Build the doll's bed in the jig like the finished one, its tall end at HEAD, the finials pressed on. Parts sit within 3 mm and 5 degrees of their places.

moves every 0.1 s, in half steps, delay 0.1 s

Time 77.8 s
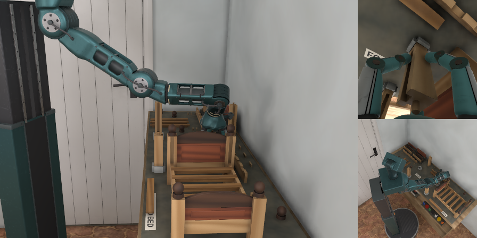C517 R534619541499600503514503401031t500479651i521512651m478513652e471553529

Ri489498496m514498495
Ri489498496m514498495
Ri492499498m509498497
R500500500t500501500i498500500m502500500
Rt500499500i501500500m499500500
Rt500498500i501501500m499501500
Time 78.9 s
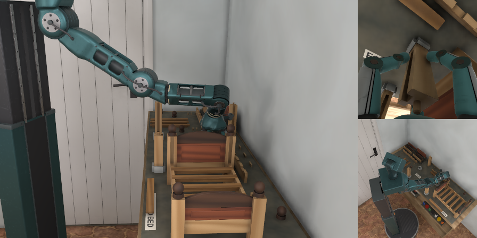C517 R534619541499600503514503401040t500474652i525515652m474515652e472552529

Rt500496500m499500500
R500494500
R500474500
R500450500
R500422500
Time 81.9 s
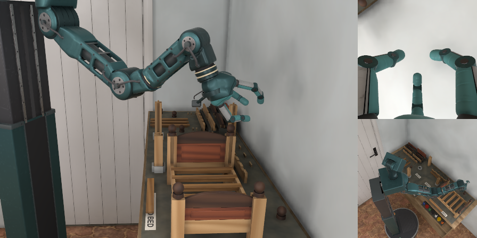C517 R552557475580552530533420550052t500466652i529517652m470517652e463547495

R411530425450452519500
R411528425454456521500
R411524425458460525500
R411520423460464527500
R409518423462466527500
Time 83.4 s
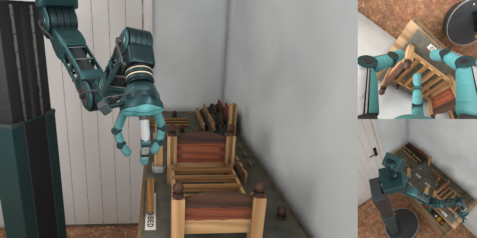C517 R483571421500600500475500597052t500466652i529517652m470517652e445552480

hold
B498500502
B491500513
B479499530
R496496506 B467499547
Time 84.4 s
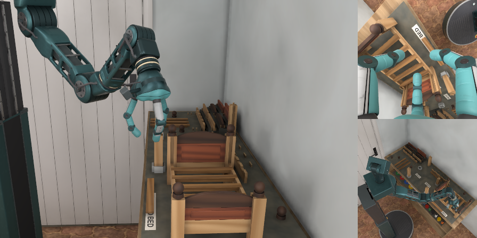C517 R484570455500600500453500588052t500466652i529517652m470517652e436552500

B485499521
R506504496 B495500511
B501500516
B501500533
B500500551
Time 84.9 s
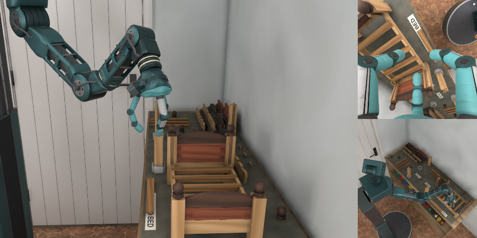C517 R487570465500600500445500584052t500466652i529517652m470517652e432552508

R498498506 B500500562
B500500566
B500500565
B500500558
B500500547
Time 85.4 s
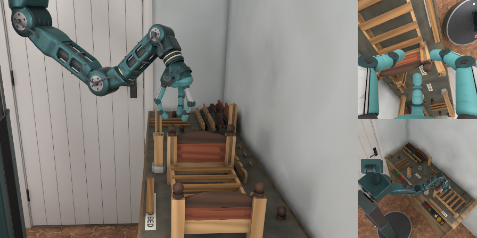C517 R502570499500600500427500569052t500466652i529517652m470517652e438552526

B500500531
B500500514
R498500496 B505500508
R500500494 B513500518
R504502500 B523500535
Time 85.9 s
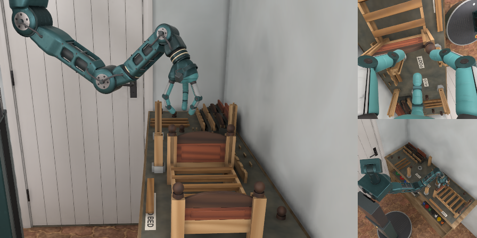C517 R506570512500600500422500562052t500466652i529517652m470517652e441552536

R510504508 B532501549
B540502561
R506502510 B545503568
B547503571
B547503572
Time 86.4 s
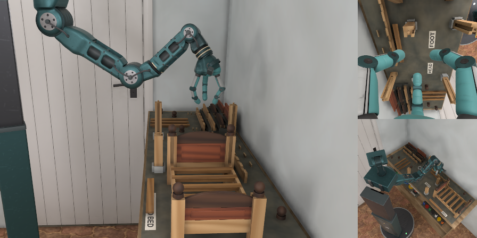C517 R529571554500600500410500544052t500466652i529517652m470517652e458552560

B546503570
B542503564
B536502554
B529501542
B520501529
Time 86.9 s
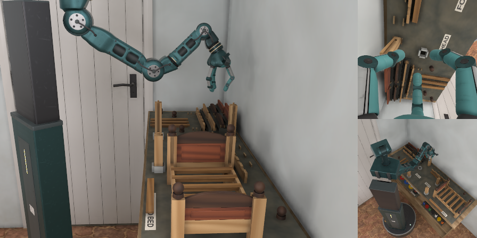C517 R544571605500600500402500522052t500466652i529517652m470517652e473552596

R496496492 B509501515
R496496490
hold
R498498494
hold
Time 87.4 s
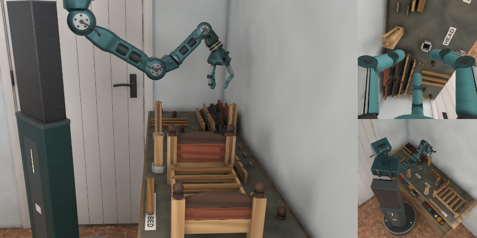C517 R544570613500600500402500518052t500466652i529517652m470517652e475552604

hold
hold
hold
hold
R516506502
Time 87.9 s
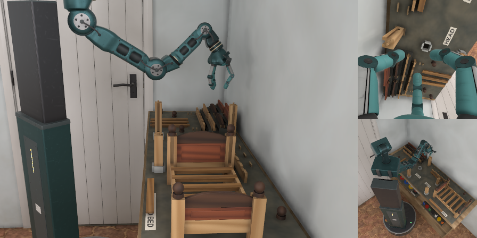C517 R544570613500600500402500518052t500466652i529517652m470517652e475552604

R538516509
R554526515
R560534515
R556536513
R550536511
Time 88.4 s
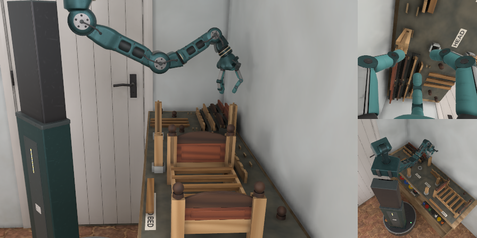C517 R556577616499600500402499518052t500466652i529517652m470517652e479545605

R538538509
R526538506
R514526504
hold
hold
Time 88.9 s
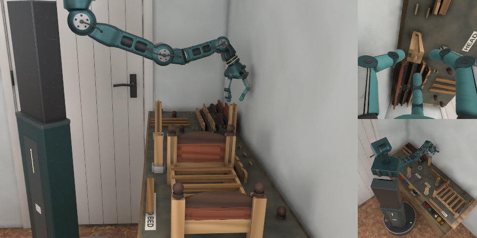C517 R564585617499600500402499518052t500466652i529517652m470517652e483537605

hold
hold
hold
R500522502
R500542504t500502500i498499500m502499500
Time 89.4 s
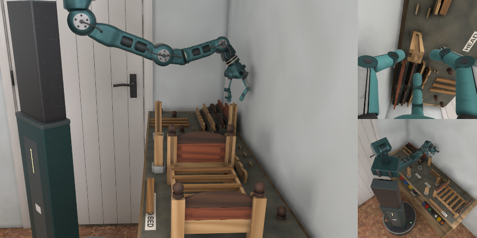C517 R564585617500600500402500518052t500466652i529517652m470517652e483537605

R500550504t500504500i496498500m504498500
R502546502t500504500
R500538500t500504500i497498500m504498500
R500526498t500504500i497498500m504498500
Rt500504500i497498500m504498500
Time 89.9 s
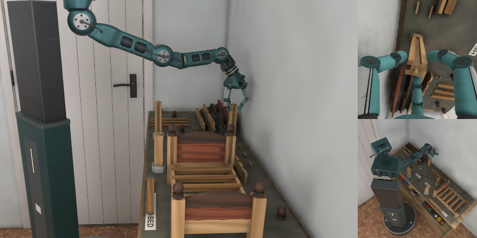C517 R564597618500600500402500518042t500471652i525515652m475515652e482538606

R500502500t500504500i497498500m504498500
Rt500504500i497498500m504498500
Rt500501500i499500500m501500500
Rt500503499i495497498m505497498
Rt500506497i491495496m509495496
Rt500509496i489494495m511494495
R500500500t500508497
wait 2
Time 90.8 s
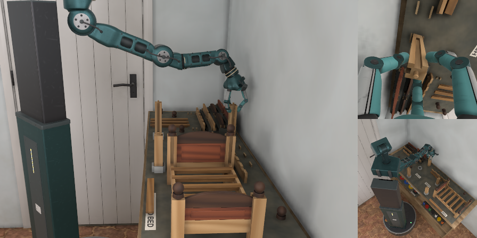C517 R564599618500600500402500518033t500475652i522513652m479512652e482538606

R500480500
R500462498500502500500
R494450490500506500500
R486448476500510500500
R471450450500520502500
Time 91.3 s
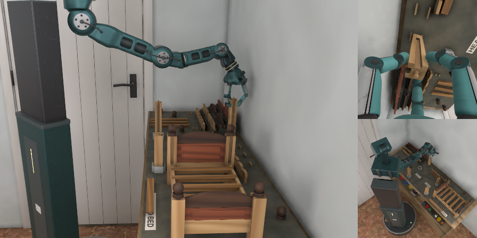C517 R563590616500600500402500521034t500475652i522513652m479512652e482539605

R457456427500532504500
R451462413500538504500
R446468405500542504500
R444474403500544504500
R444478403500544506500
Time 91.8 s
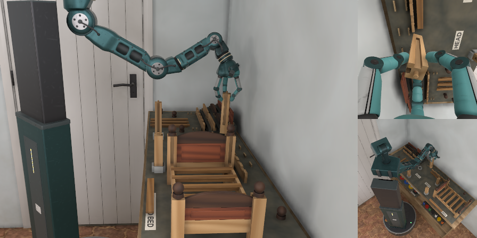C517 R551580595499600501414498551034t500475652i522513652m479512652e478550597

R444482403500544506500
R449486407500542504500
R457492421500534504500
R465496439500526504500
R481498466500516504500
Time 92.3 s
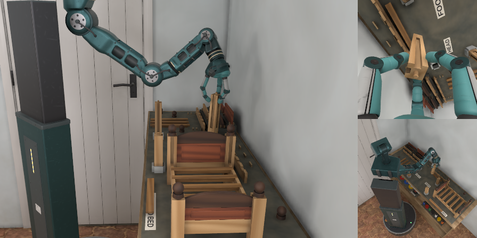C517 R537576572496600503438495578034t500475652i522513652m479512652e475555586

hold
hold
R500500502
hold
B500500504
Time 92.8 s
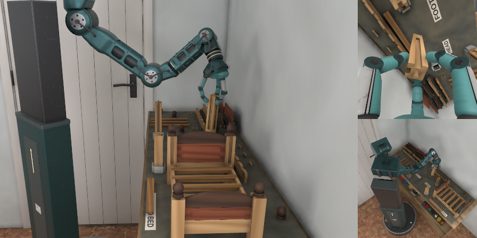C517 R536576569495600504442494581034t500475652i522513652m479512652e474555584

B500500511
B499500521
B499500529
B499500537
R498498504 B498500544
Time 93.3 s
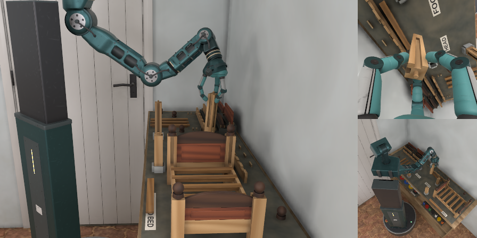C517 R536576576495600503438494578034t500475652i522513652m479512652e473556588

B497500551
B497500558
B497500564
B497500568
R500500502 B496500573
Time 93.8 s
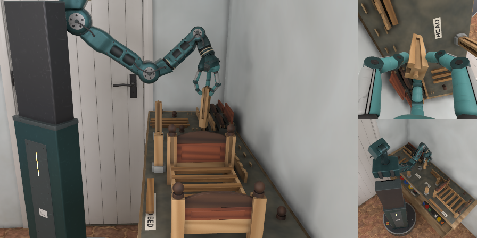C517 R530576608494600502422494562033t500475652i522513652m479512652e468556603

B496500577
B496500581
B495500583
B495500584
R498498500 B495500586
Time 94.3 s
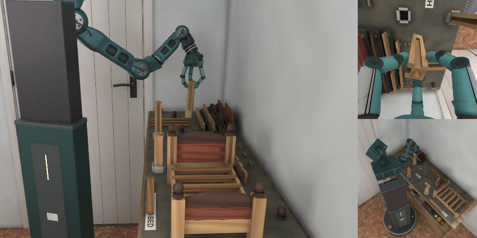C517 R516576641494600500408494540033t500475652i522513652m479512652e455556622

B496500585
B495500583
B495500581
B495500579
B496500575
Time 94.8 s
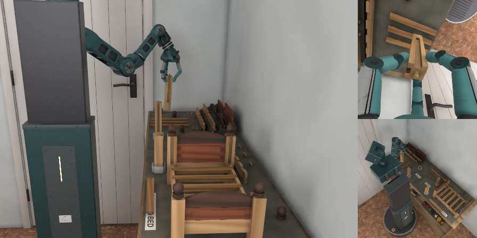C517 R484576677494600498400494507033t500475652i522513652m479512652e436556638

B496501570
R502498500 B497501564
B497501559
B497501552
B497501544
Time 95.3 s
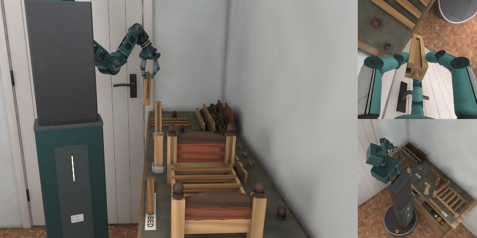C517 R455576696495600497402494482033t500475652i522513652m479512652e417555646

Rm510495496 B497501537
R502500498m510496496 B498501529
R502500498m510496496 B498501521
Rm511496496 B499501512
R502498498m511496496
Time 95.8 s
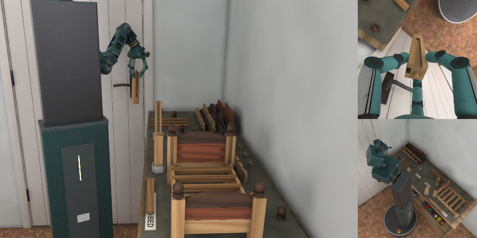C517 R441576701495600496404495471033t500475652i522513652m479512652e407556648

Rm511496496
R502500500m511496496
Rm511496496
Rm511496496
Rm511496496
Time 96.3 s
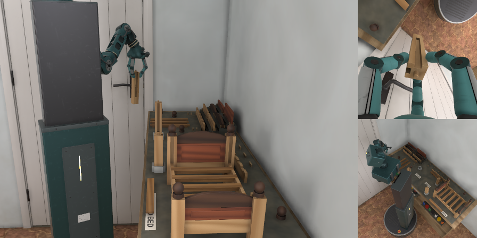C517 R441576701495600496405494471033t500475652i522513652m479512652e407556647

Rm511496496
Rm511496496
Rm511496496
Rm511496496
Rm511496496 B501500499
Rm511496496 B505500494
Rm511496496 B513500485
Rm511496496 B523499473
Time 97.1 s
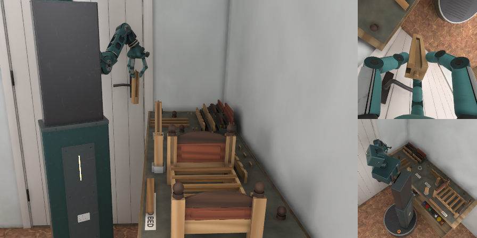C517 R441576701495600497405494471033t500475652i522513652m479512652e407555648

R498502506m511496496 B532499458
Rm511496496 B540498447
R502502504m511496496 B547496438
Rm511496496 B554495432
Rm511496496 B559495429
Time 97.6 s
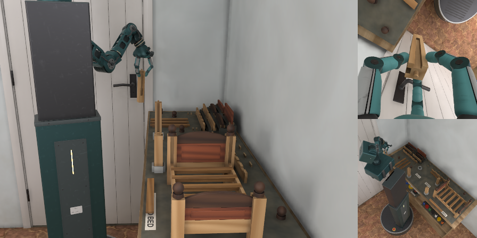C517 R450576710495600497402495483033t500475652i522513652m479512652e409556662

Rm511496496 B564494427
Rm511496496 B567493423
Rm511496496 B569493422
Rm511496496 B570493424
Rm511496496 B570493426
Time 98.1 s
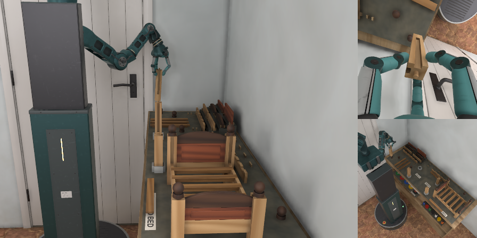C517 R474576721494600499401495511033t500475652i522513652m479512652e422556685

Rm511496496 B568493429
Rm511496496 B565494433
Rm511496496 B561494439
Rm511496496 B556495444
Rm511496496 B550496451
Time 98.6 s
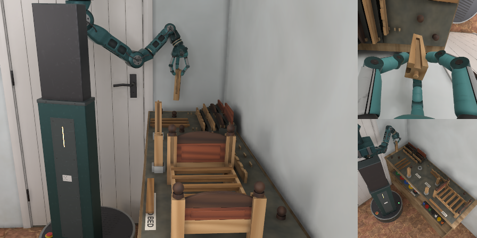C517 R501576726494600500408494538033t500475652i522513652m479512652e441555706

R500498498m511496496 B542496459
Rm511496496 B535497466
Rm511496496 B527497477
Rm511496496 B518498488
R496498500m511496496 B509498496
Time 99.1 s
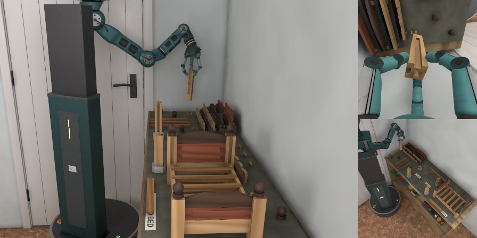C517 R518577726494600501415494553033t500475652i522513652m479512652e455555716

Rm511496496 B502498496
R496496496m511496496 B499498484
Rm511496496 B499498464
R502498494m511496496 B500498446
Rm511496496 B500498437
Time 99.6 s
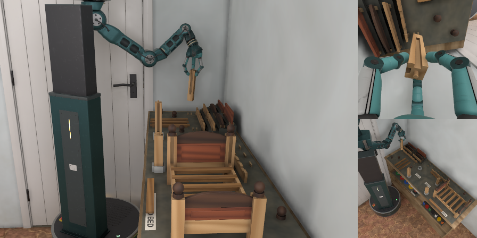C517 R520576724494600501417495555033t500475652i522513652m479512652e458555715

Rm511496496 B500498433
R500500498m511496496 B500498432
R496498498m511496496 B500498436
Rm511497496 B499498445
Rm511497496 B499498457
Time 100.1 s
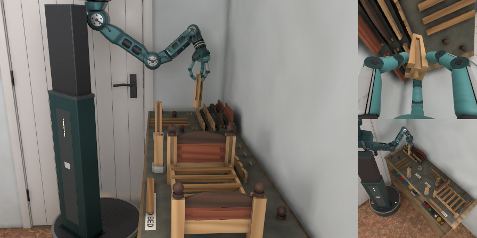C517 R528576686495600503434494575033t500475652i522513652m479512652e465555695

R500500504m511497496 B499498471
Rm511497496 B500498488
R500498506i490493496m511497496
Rm511497496
Rm511497496
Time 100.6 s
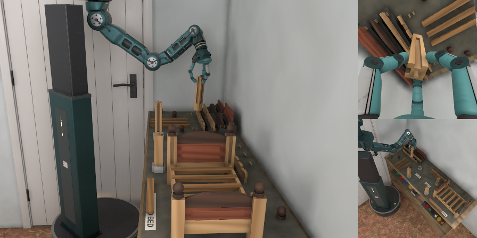C517 R528576672495600504442494581033t500475652i522513652m479512652e466555688

Rm511497496
Rm511497496
Rm511497496
Rm511497496
Rm511497496
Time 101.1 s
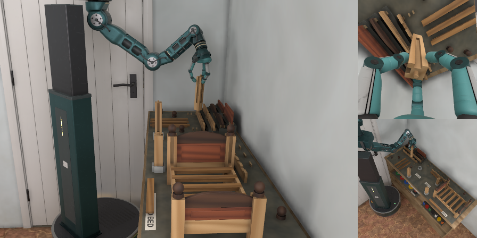C517 R528576673495600503441494581033t500475652i522513652m479512652e466555688

Ri490493496m511497496
R500500496500502500500i490493496m511497496 B500500500
R498502476500512500500i490493496m511497496
R497506450498524498500m511497496
R497510424498538498500m511497496
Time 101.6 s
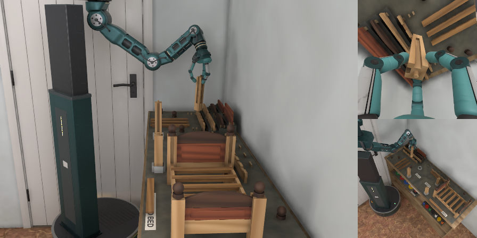C517 R528577671495600503445494583033t500475652i522513652m479512652e467555687

R496516402496548498500i490493495m511497496
R496518390496554498500m511497496
R496522386496556498500i489493495m511497496
R496524388496556498500i490493496m511497496
R496528396496552498500i490493496m511497496
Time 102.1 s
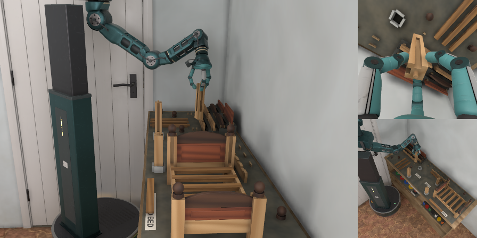C517 R527581645498600502486498599033t500475652i522513652m479512652e468551675

R497530420496540498500i490493496m511497496
R497530446496526498500m511497496
R500518474498514498500i489493495m511497496
Ri489493495m511497496
Ri489493495m511497496
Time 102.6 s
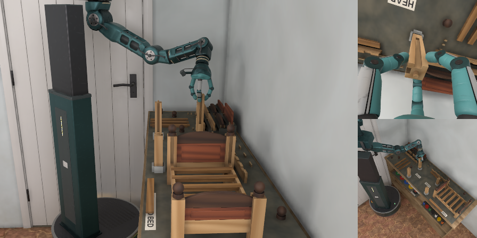C517 R526589626500600500519500598033t500475652i522513652m479512652e469544665

Ri489493495m511497496
Ri490493495m511497496
Ri490493495m511497496
R500504500i490493496m511497496
R502514502500498500500i490493496m511497496
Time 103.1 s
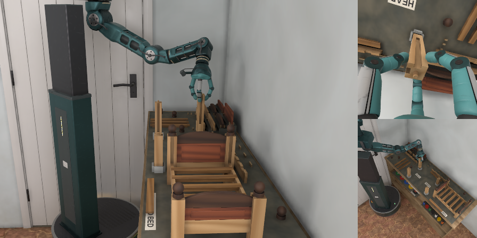C517 R527589626500600500519500598033t500475652i522513652m479512652e469544665

R504520502i490493496m511497496
R502518502i489493495m511497496
R502516500i489493495m511497496
R500522500m511497496
R498526500m511497496
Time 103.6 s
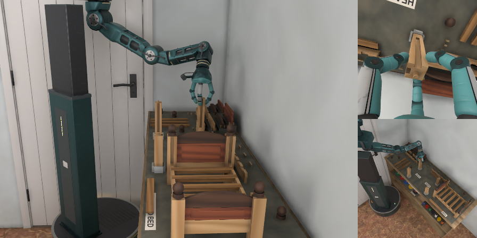C517 R527594626500600500518500598033t500475652i522513652m479512652e469545666

R498526500m511497496
R498520500m511497496
R500508500m511497496
Ri490493496m510497496
Rm511497496
Ri490493496m511497496
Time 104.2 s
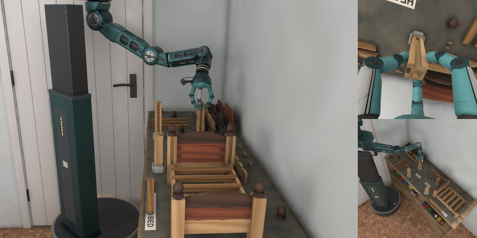C517 R527598626500600500518500598035t500475652i523513652m478513652e468546666

Ri489493495m511497496
Rt500505498i492495497m508498497
Rt500502499i497498499m503499499
Rt500499500i501500500m499500500
R500502500t500499500i501501500m499501500
Rt500498500i501501500m498501500
Rt500498500i502501500m498501500
Rt500494500i505503500m495503500
Rt500494500i505503500m494503500
hold
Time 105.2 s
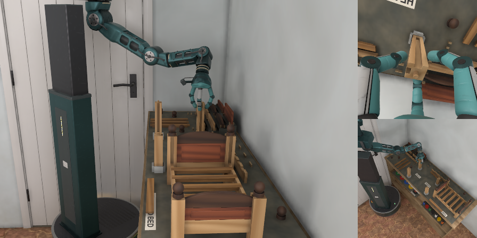C517 R527599626500600500518500598042t500471652i526515652m475514652e468546666

Rt500498500
R500496500
R500478500
R500456502t500502500i498499500m502499500
R502438504t500508500i493496500m504498500
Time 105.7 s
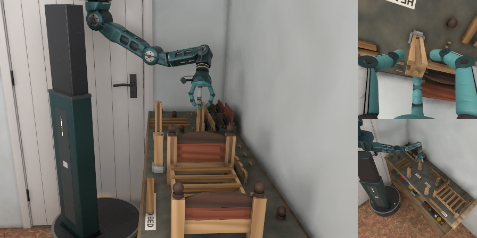C517 R527596626500600500518500598051t500466652i530517652m471517652e468545666

R508434510t500504500i492495500
R525454534500504498500t500504500i496498500m504498500
R539482559500508496500t500504500i497498500m504498500
R547506585502510494500m504498500
R550522603502512492500t500501500m501499500
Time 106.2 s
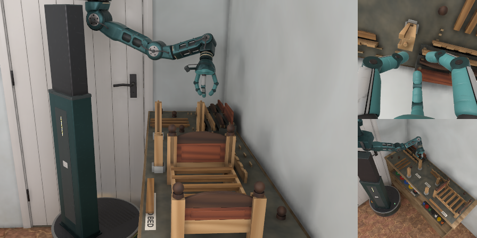C517 R533585635502600500522499598036t500474652i522513652m476514652e473539669

R538534613502514492500t500503499i494496498m506497498
R522542616502514492500t500501500i499500500m501500500
R504550614502512492500t500503499i496498498m504498498
R488556610502512490500t500499501i502501501m499501501
R474564604502512492500i502501501
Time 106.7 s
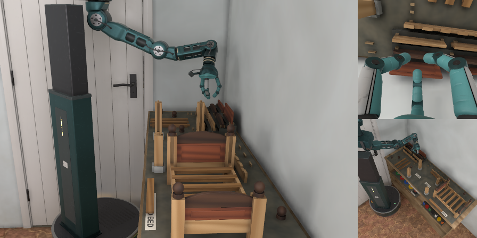C517 R540596666510599501533496594028t500477651i518511651m480511651e475540685

R464572597502512494500
R459578585502510494500
R461584571502508494500
R471578546502506496500
R482562522
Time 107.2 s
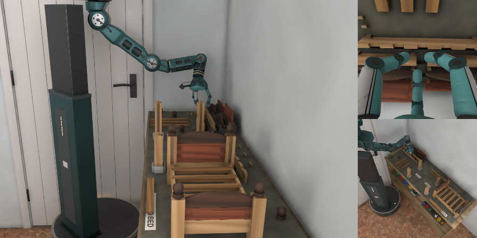C517 R532614688516599500541493591032t500476653i520512652m479512652e464558698

R494536508
hold
hold
hold
R498522500t500503500i498499500m502499500
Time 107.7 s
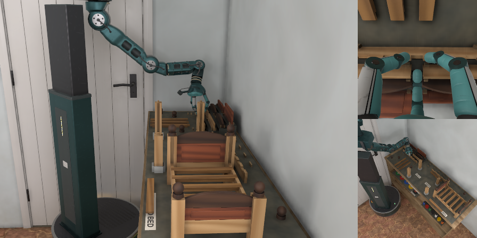C517 R530623691517599501542492590032t500476653i521512652m479512652e462561699

R498544500502500500500t500505500i496498500m504498500
R500544500t500505500
R502532498t500505500i496498500m504498500
R502518500t500505500i496498500m504498500
R500504500t500505500i496498500m504498500
